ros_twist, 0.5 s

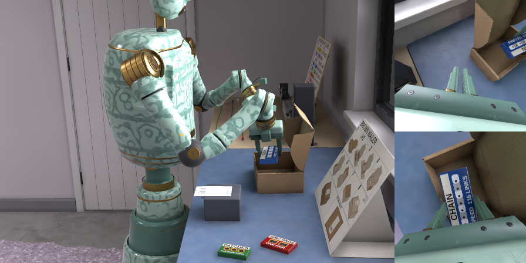R 442 -53 118, 8 32 -95, 100 3 9, 60. L 418 203 169, 64 -27 -72, -54 -83 -17, 10. Base. Camera 638 -1770 702, -25 93 -28, 97 24 -4

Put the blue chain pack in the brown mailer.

right_twist: {linear: {x: 0.004, y: 0.086, z: -0.009}, angular: {x: -0.01, y: -0.03, z: 0.30}}
right_gripper: {position: 0.051}
left_twist: {linear: {x: 0.000, y: 0.000, z: 0.000}, angular: {x: 0.00, y: 0.00, z: 0.00}}
left_gripper: {position: 0.010}
cmd_vel: {linear: {x: 0.000, y: 0.000}, angular: {z: 0.000}}
